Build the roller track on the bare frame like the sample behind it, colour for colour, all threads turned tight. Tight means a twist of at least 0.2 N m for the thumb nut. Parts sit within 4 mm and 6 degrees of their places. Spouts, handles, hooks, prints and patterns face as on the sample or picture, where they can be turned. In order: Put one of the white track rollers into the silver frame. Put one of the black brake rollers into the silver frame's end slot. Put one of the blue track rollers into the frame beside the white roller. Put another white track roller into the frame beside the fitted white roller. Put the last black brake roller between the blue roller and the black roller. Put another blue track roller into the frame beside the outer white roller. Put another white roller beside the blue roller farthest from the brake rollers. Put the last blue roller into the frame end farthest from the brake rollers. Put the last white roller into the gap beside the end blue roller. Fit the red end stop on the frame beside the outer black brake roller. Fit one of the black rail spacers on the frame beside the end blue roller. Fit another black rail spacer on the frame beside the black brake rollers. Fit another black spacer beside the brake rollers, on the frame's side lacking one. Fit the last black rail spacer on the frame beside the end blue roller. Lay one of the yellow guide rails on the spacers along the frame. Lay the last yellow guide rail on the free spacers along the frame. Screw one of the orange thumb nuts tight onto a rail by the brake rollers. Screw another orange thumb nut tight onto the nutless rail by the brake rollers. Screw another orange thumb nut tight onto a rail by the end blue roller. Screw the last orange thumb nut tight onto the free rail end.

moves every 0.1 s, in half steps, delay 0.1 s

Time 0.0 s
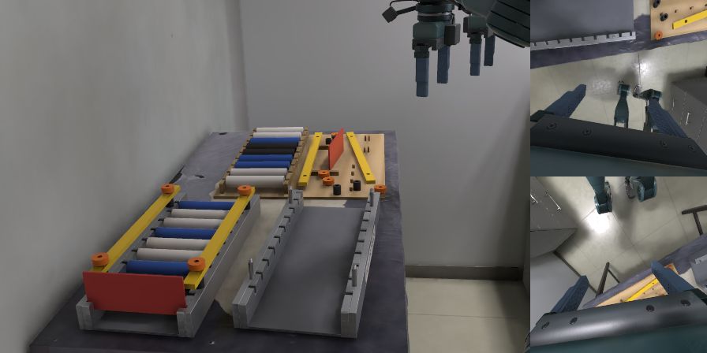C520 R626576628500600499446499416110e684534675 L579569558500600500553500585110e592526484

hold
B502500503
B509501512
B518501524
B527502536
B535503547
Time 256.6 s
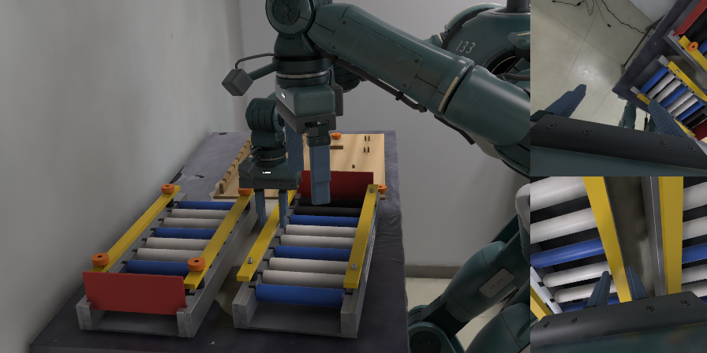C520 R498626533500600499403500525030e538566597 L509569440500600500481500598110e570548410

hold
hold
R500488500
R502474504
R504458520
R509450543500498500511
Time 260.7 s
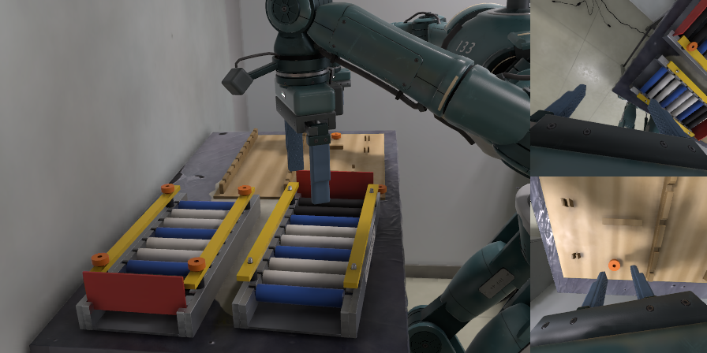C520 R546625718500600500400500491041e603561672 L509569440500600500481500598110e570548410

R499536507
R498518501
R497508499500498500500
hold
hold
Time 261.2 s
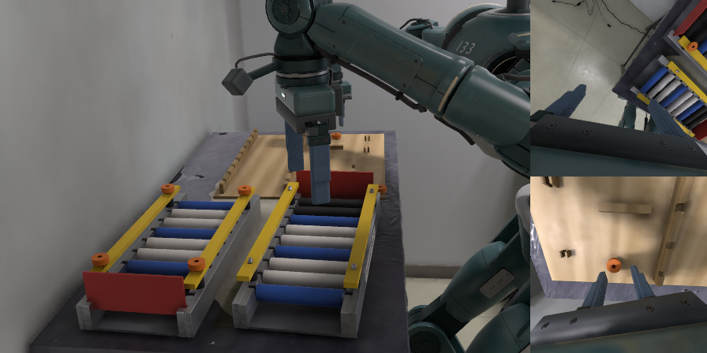C520 R546632720500600500400500490041e601563672 L509569440500600500481500598110e570548410

hold
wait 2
R505506497
R510514497
R512526496500502500500
R512536496
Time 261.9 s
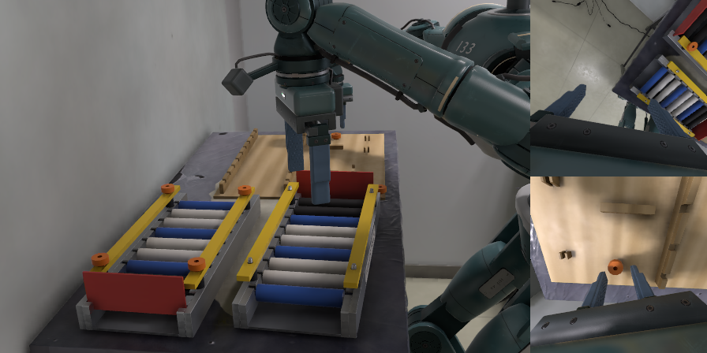C520 R547635720500600500400500490041e603563672 L509569440500600500481500598110e570548410

R507534496
R504524498
hold
hold
hold
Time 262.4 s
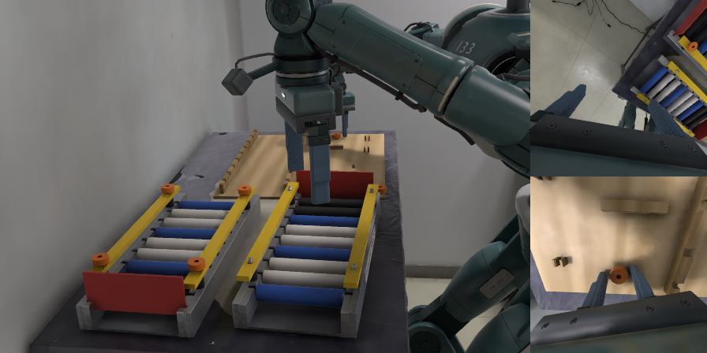C520 R548640719500600500400500491041e603565672 L509569440500600500481500598110e570548410

R500500500500500500482
hold
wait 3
R500500500500500500494
R500494500
R500482500
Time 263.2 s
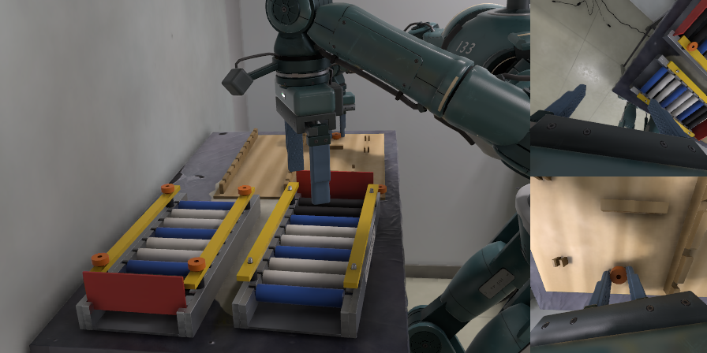C520 R548640719500600500400500491027e603565672 L509569440500600500481500598110e570548410

R499462498
R500438496500498500500
R500416487500494500500
R499404473497490499500
R500404457497484499500
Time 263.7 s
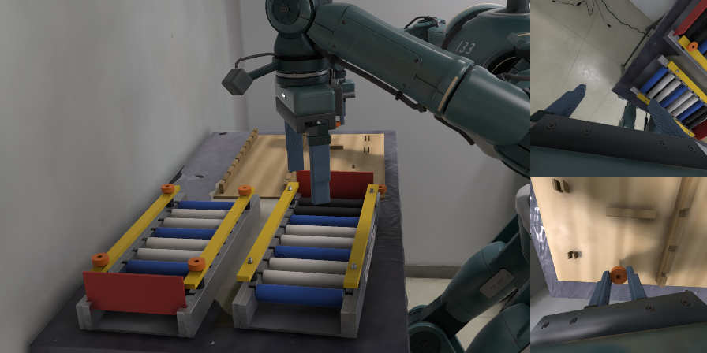C520 R548625717500600500401500488027e609560673 L509569440500600500481500598110e570548410

R501414438500476500500
R501428422500470500500
R501446409499466498500
R501464402497464499500
R500478400497462499500
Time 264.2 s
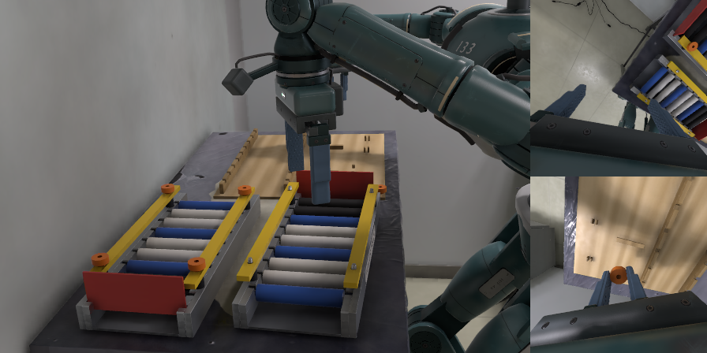C520 R549606698500600501407500464027e620557673 L509569440500600500481500598110e570548410

R500488400497462499500
R500496400497462499500
R500500400497462499500
R500502400498460501500
R500502400498460501500
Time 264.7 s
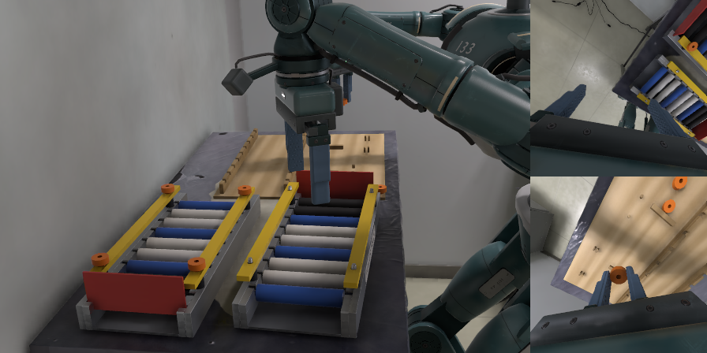C520 R549603673500600500424500434027e624556673 L509569440500600500481500598110e570548410

R500500400497462499500
R500500400497462499500
R500500400499462498500
R501500402500462500500
R501500402498462501500e460494501 Le501500502
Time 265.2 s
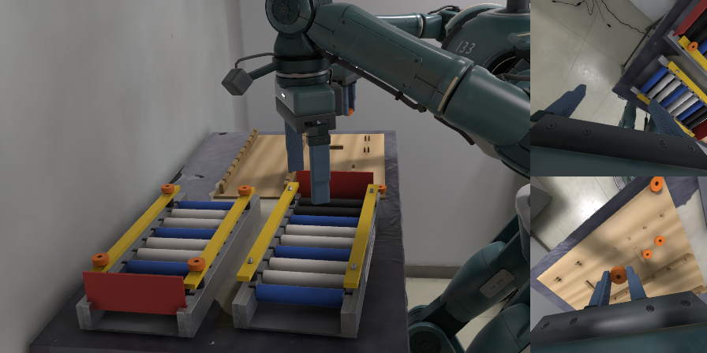C520 R549603646500600500452500412027e618557673 L509569440500600500481500598110e570548410

R501500402498464501500
R500498400498464501500
R501502402499462498500
R501502402499462498500
R501500402499462498500
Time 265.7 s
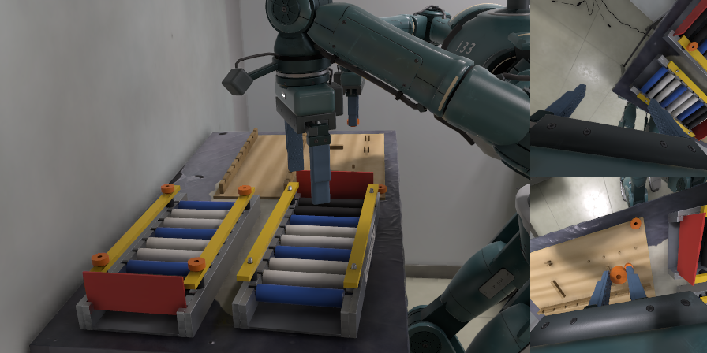C520 R550604618500600500488500401027e601556672 L509569440500600500481500598110e570548410

R501498402498462501500
R501498402498462501500e408488468
R501500402498462501500e401488456
R500500402500462500500
R501502402500462500500
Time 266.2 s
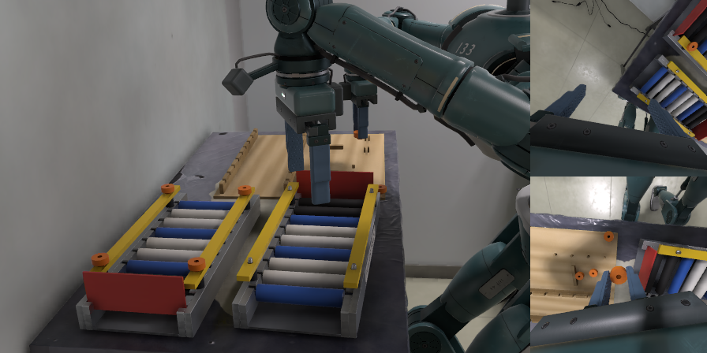C520 R550603595500600500519500402027e576554662 L509569440500600500481500598110e570548410

R501504402498464501500
R500506400497462499500
R500508407499464498500
R500512416500468500500e433500422
R502516437498476501500e456500440
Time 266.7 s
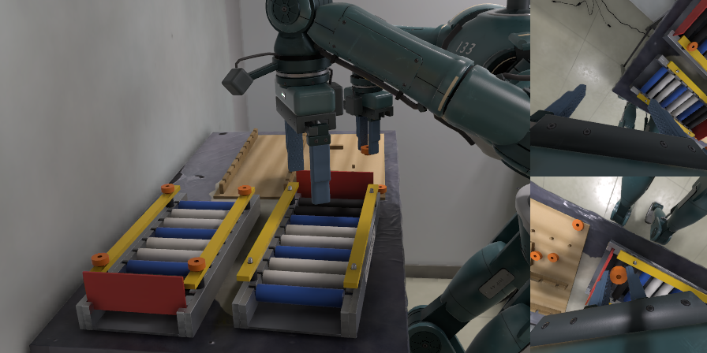C520 R550605567501600500552500415027e553555642 L509569440500600500481500598110e570548410

R502518465498486501500
R500516487
R498508496500498500500
R499504498
hold
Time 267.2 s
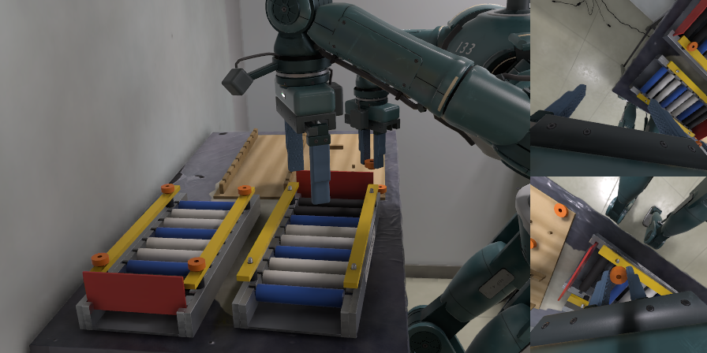C520 R550608562500600500558500418027e550556637 L509569440500600500481500598110e570548410

hold
hold
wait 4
R501512502
R501528502
R502546504499500503500
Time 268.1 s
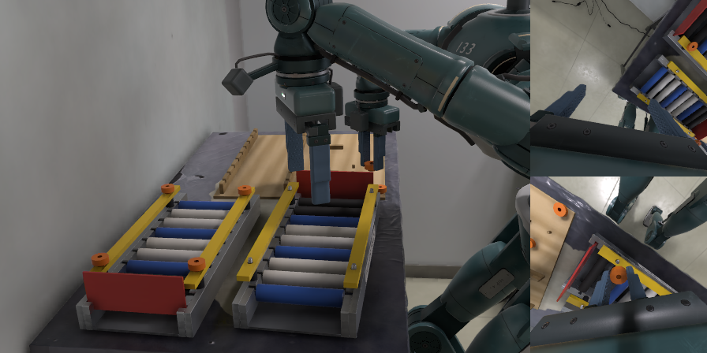C520 R550611563500600500558500418027e550557638 L509569440500600500481500598110e570548410

R500556504500500504500
R499548503
R500530500500506500500
R500514500500536500500
R500506500498570501500
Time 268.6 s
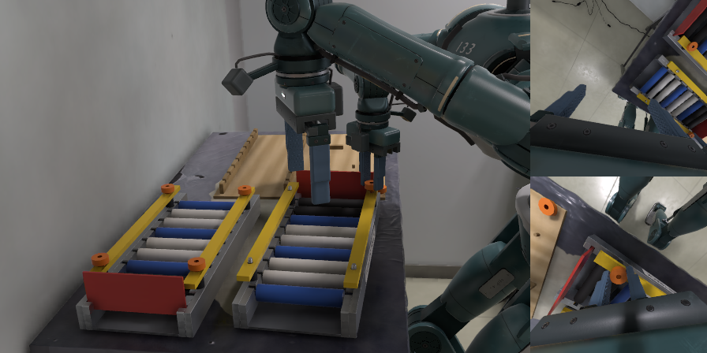C520 R550620563498600500550501413027e550563638 L510569440500600500481500598110e570548410

R500506500498596501500
R500506500498608501500
R500506500499612498500
R500506500497612499500
R500506500497614499500
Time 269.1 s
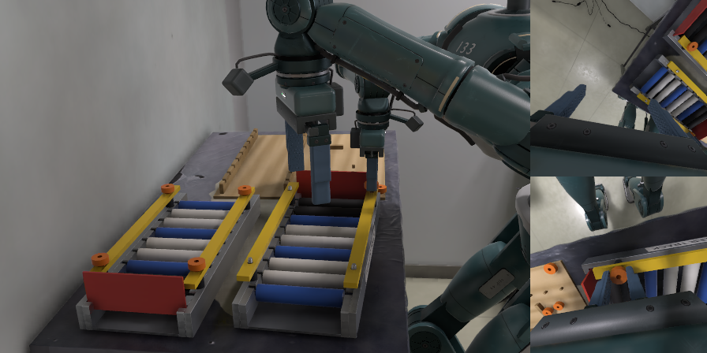C520 R550620563498600500460499408027e551566638 L510569440500600500481500598110e570548410

R500506500497614499500
R500506500497614499500e503510501
R500506500496614502500
R500506500496614502500
R500506500496614502500
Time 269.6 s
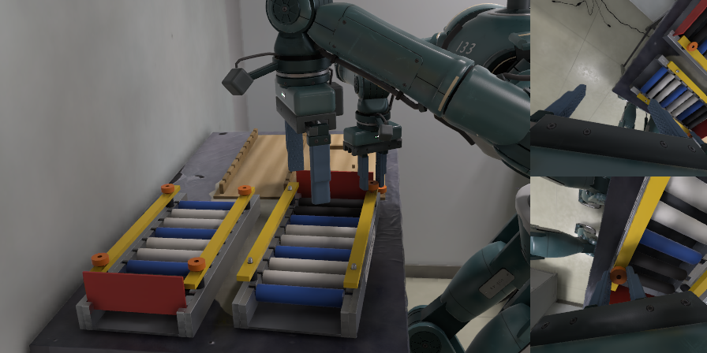C520 R550621563499600501401499485027e551569637 L509569440500600500481500598110e570548410

R500506500496614502500
R500506500496614502500
R501506502496614502500
R501506502496614502500
R501506502498612501500
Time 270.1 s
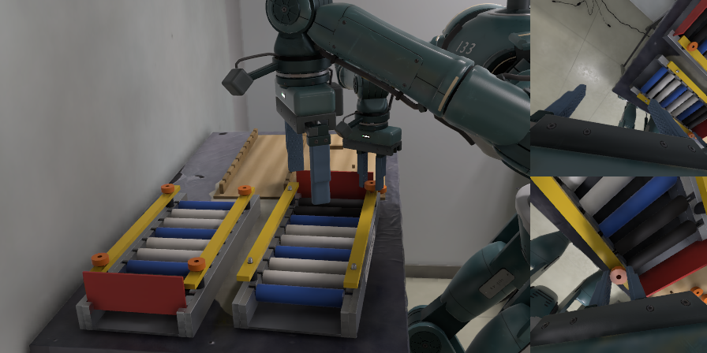C520 R550621563498600500443499582027e552574637 L509569440500600500481500598110e570548410

R503506501498612501500
R503506501498614501500
R503506501497614499500e506518499
R503506501497614499500e501498502
R503506501497614499500e500490504
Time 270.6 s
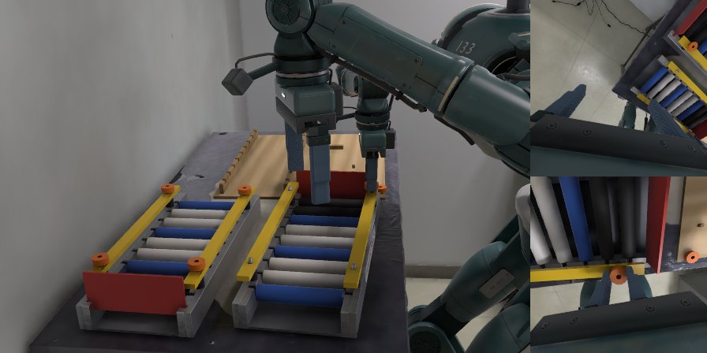C520 R550621563498600501530500595027e553577637 L509569440500600500481500598110e570548410

R502506499497614499500
R502506499496612500500
R502506499496604500500
R502506499496590500500
R502506499498556501500
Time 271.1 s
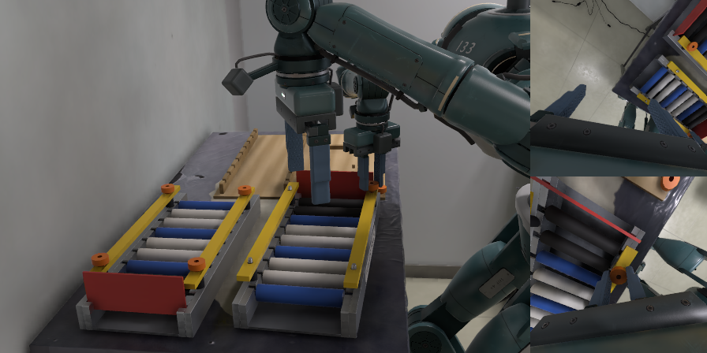C520 R550621563499600501596501527027e553580636 L509569440500600500481500598110e570548410

R502504499498522501500
hold
hold
R500500500500500500500
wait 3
R501502497498464501510
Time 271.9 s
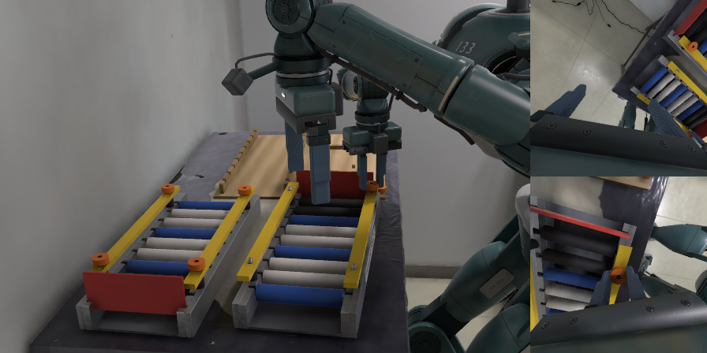C520 R550621563499600501597501523027e553580636 L509569440500600500481500598110e570548410

R501504497498428501500
R500502500500404500500
R500500500502394499500
R500500500503388501500
R500500500503388501500
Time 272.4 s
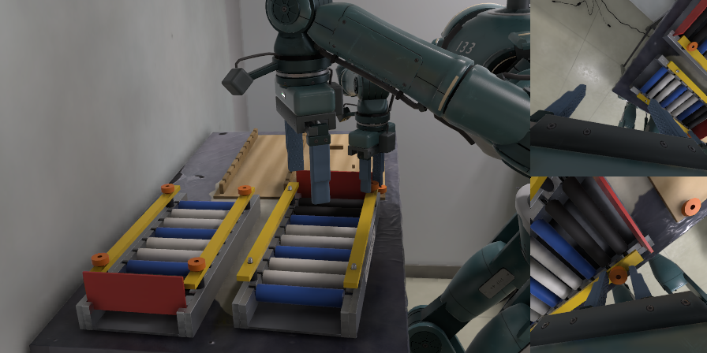C520 R550621563498600500549501587037e553577637 L509569440500600500481500598110e570548410

R500500500502388499500
R500500500502388499500
R500500500502388499500
R500500500502388499500
R500500500502388499500
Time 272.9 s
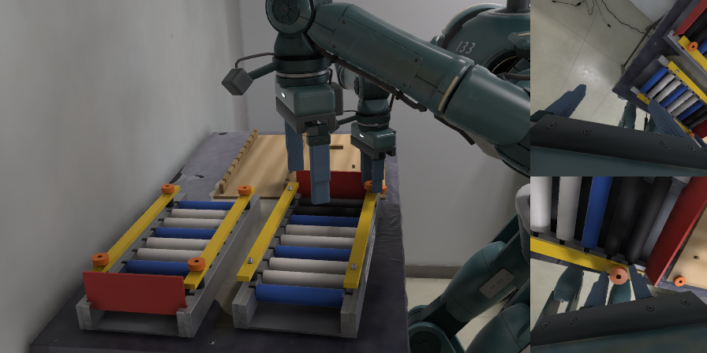C520 R550621563499600500452499588037e552573637 L509569440500600500481500598110e570548410

R500500500500386500500
R500500500500388500500e498478505
R500500500502388499500
R500500500502388499500
R500500500502388499500
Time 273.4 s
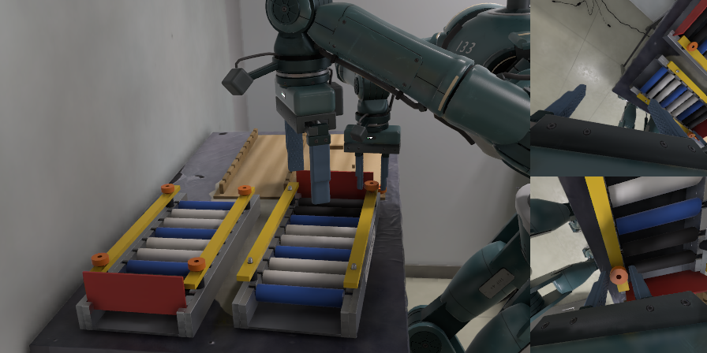C520 R550621563499600500400499505037e551568638 L509569440500600500481500598110e570548410

R500500500502388499500
R500500500502388499500
R500500500500388500500
R500500500500388500500
R500500500503388501500
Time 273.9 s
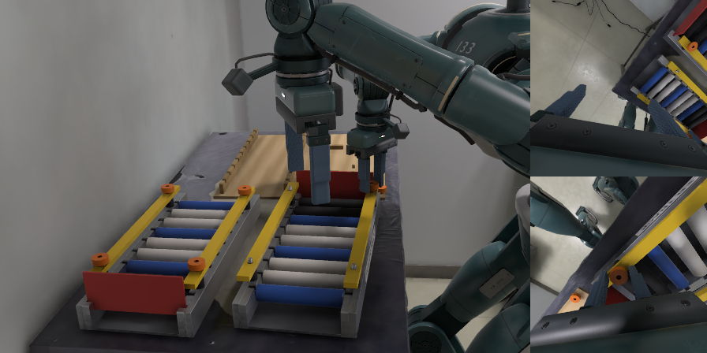C520 R550621563499600500442499418037e551565638 L509569440500600500481500598110e570548410

R500500500503388501500
R500500500502386499500
R500500500502388499500
R500500500502388499500
R500500500502388499500
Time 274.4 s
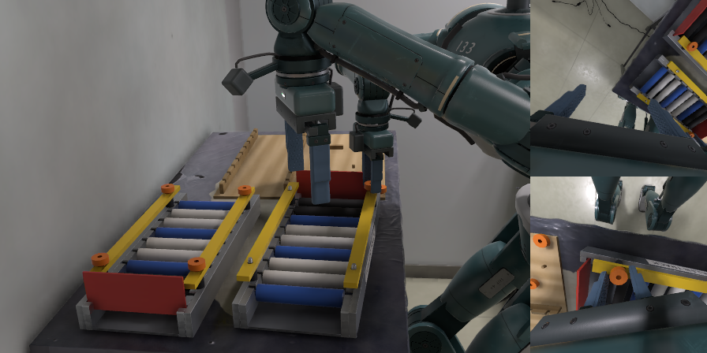C520 R550621563499600500538501408037e550562638 L509569440500600500481500598110e570548410

R500500500502388499500e498484501
R500500500502388499500
R500500500503396501500
R500500500500410500500
R500500500500446500500
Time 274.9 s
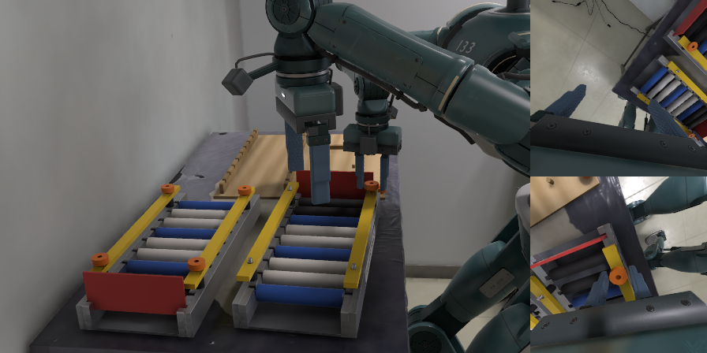C520 R550621563498600500597501477037e550559637 L509569440500600500481500598110e570548410

R501500502500486500487
R500500500500534500500
R500500500500570500500
R500500500498596501500
R500500500498608501500e501508502
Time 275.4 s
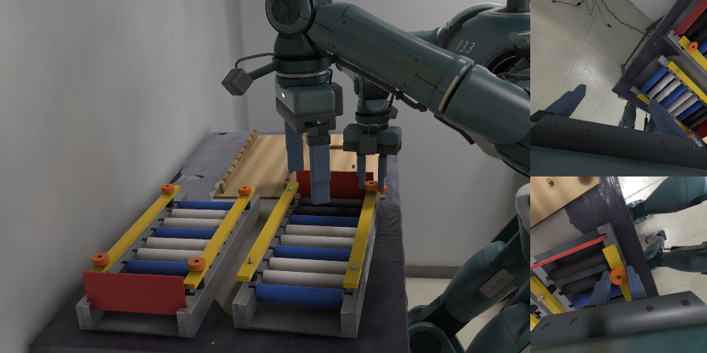C520 R550621563498600500584502445028e550560638 L509569440500600500481500598110e570548410

R500500500497612499493
R500500500497614499504
R500500500498614501500
R500500500498614501500
R500500500496612502500e503508501
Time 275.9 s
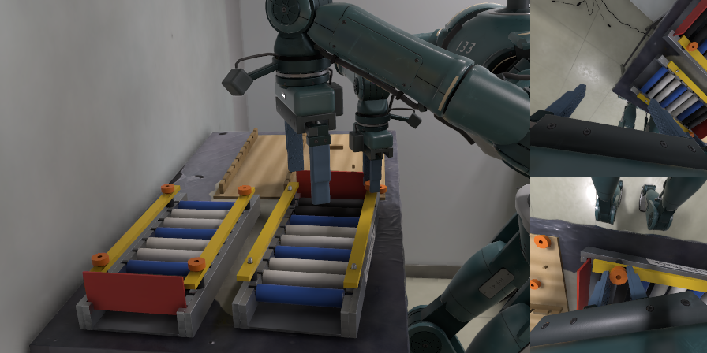C520 R550621563499600501498501400028e550563637 L509569440500600500481500598110e570548410

R500500500496612502500
R500500500496614502500
R500500500496614502500
R500500500496614502500
R500500500496614502500
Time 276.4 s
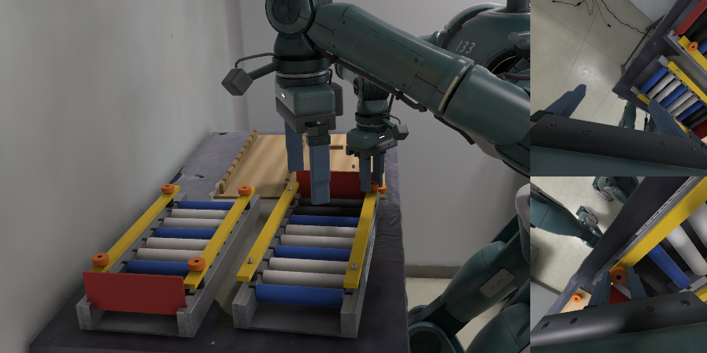C520 R550621563499600501414500450028e550567637 L509569440500600500481500598110e570548410

R500500500496614502500e505512504
R500500500497612504500
R500500500497612504500
R500500500497614504500
R500500500497614504500
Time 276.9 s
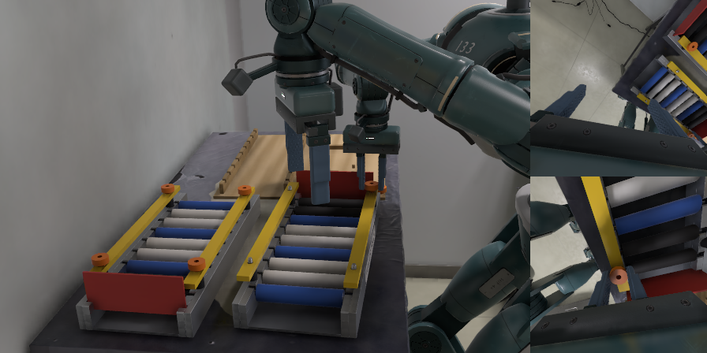C520 R550621563499600500412499547028e551570638 L509569440500600500481500598110e570548410

R500500500499612503500e502510499
R502500499498612501500
R502500499498614501500
R502500499498614501500
R502500499498612501500
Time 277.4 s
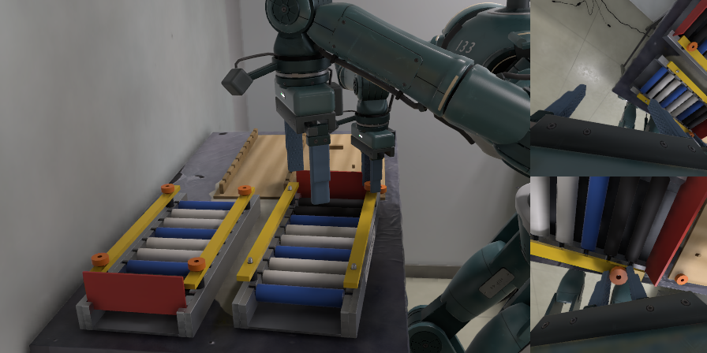C520 R550621563499600500504500600028e552574637 L509569440500600500481500598110e570548410

R502500499498612501500
R502500499498614501500e502512499
R502500499498614501500
R502500499496612502500
R502500499496604502500
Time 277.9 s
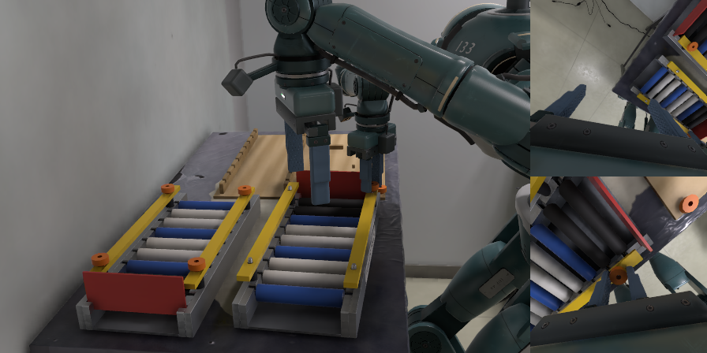C520 R550621563499600501582500557028e553579636 L509569440500600500481500598110e570548410

R502500499496590502500
R502500499496554502500
R502500499498520501500
R502500499498504501500
hold
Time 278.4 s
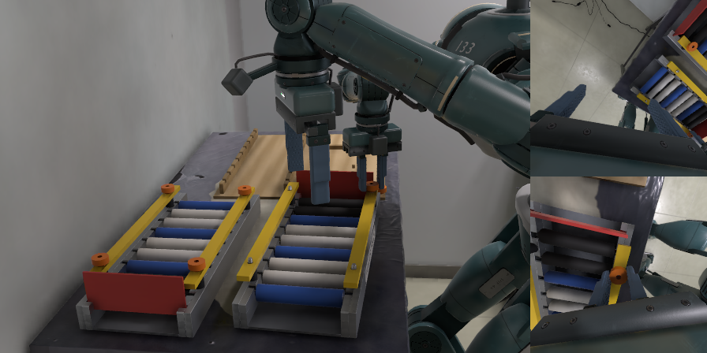C520 R550621563499600501598501518028e554581636 L509569440500600500481500598110e570548410

hold
R502500499498462501510
R502500499500424500507
R502500499500400500500
R499500498500390500500
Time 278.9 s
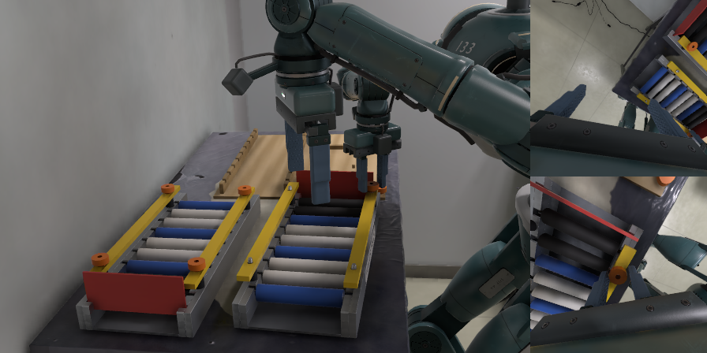C520 R550621563499600500581501558035e553579637 L509569440500600500481500598110e570548410

R498500501501388502500
R498500501501388502500
R500500500502386499500
R500500500502386499500
R500500500502386499500e495476503
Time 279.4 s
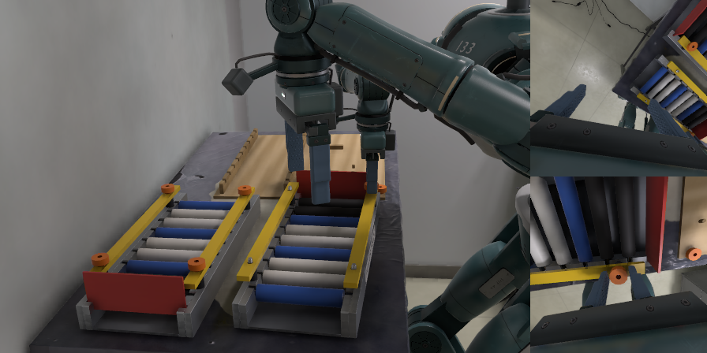C520 R550622563499600500493500600035e552575637 L509569440500600500481500598110e570548410

R500500500503388501500
R500500500502388499500
R500500500502386499500
R500500500500386500500
R500500500500386500500
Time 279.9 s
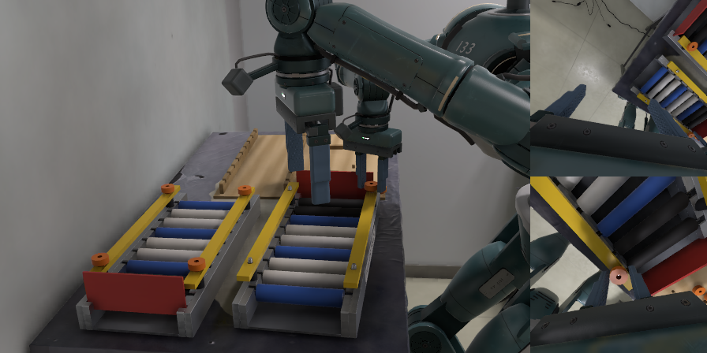C520 R550622563498600500407499537035e551570638 L509569440500600500481500598110e570548410

R500500500502388499500
R500500500502388499500
R500500500502386499500
R500500500503386501500
R500498500503386501500
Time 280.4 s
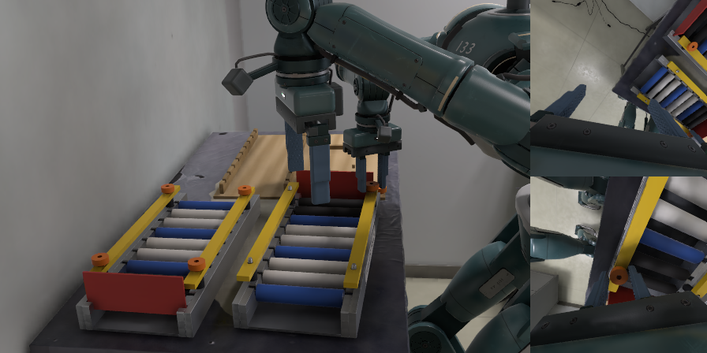C520 R550622563498600500414499449035e551567638 L509569440500600500481500598110e570548410

R500498500502386499500e497480499
R500500500502388499500
R500500500502388499500
R500500500502386499500
R500500500502386499500
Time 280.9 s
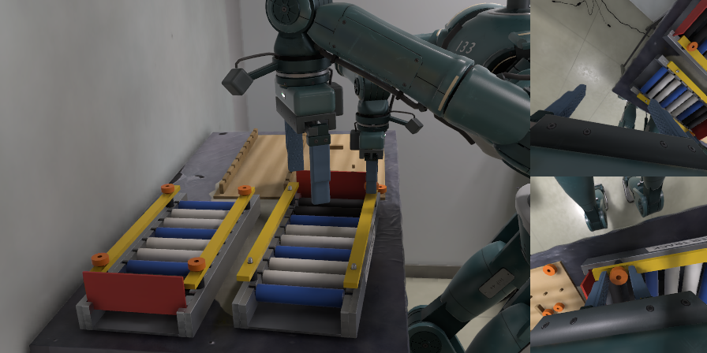C520 R550621563498600500499500400035e550563638 L509569440500600500481500598110e570548410

R500500500502388499500
R500500500502388499500
R500500500502386499500
R500500500502388499500
R500500500502396499500
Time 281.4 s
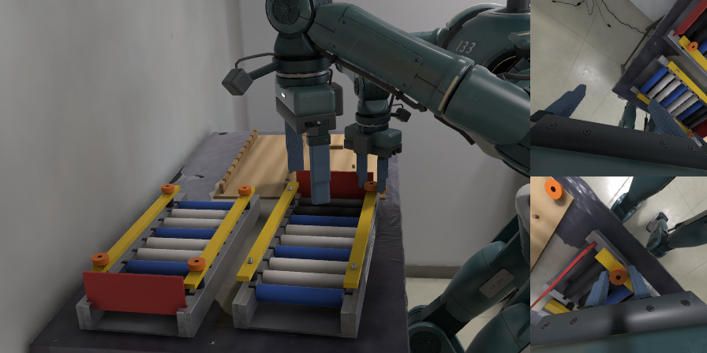C520 R550621563499600500584501446035e550560637 L509569440500600500481500598110e570548410

R498500501500410500500
R500500500500444500500
R501500502500484500488
R500500500500532500500e499496498
R500500500500572500500
